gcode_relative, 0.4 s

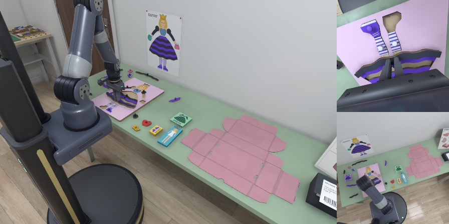R 359 110 38, 0 0 -100, -1 100 0, 10. Base. Camera -288 -776 763, 63 48 -61, 62 -79 2

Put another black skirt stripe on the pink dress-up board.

G91 G1 X-0.5 Y-0.6 Z-3.3 A0.1 B0.5 C0.0 S0.4
